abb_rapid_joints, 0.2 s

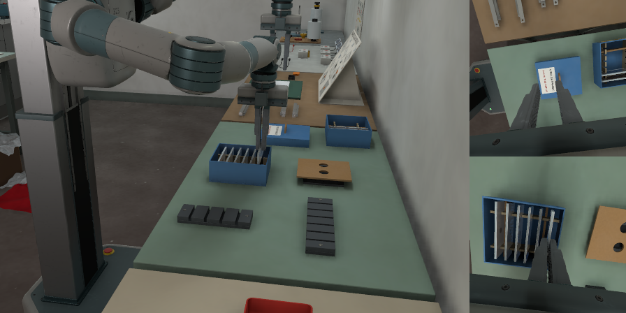R joints 82 33 -91 110 -98 88 -11, 551 -122 92, 0 0 -100, 100 -1 0, 4. L joints 120 44 -120 110 -72 75 -31, 566 248 238, 0 -1 -100, 100 0 0, 30. Torso joints 708. Base. Camera 665 -1352 557, -14 92 -38, 99 16 2
T_ROB_R: MoveAbsJ [82.3,32.7,-90.9,110.5,-98.2,87.7,-11.4], vmax, fine, tool0;
T_ROB_R: g_MoveTo 3.6;
T_ROB_L: MoveAbsJ [119.8,43.7,-119.6,110.2,-72.4,75.3,-31.2], vmax, fine, tool0;
T_ROB_L: g_MoveTo 30.3;
Set_torso [707.7];
Set_base [0.0,0.0,0.0];

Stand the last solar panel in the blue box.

T_ROB_R: MoveAbsJ [81.6,32.7,-91.3,110.3,-99.2,87.1,-11.4], vmax, fine, tool0;
T_ROB_R: g_MoveTo 0.0;
Set_base [0.0,0.1,0.0];
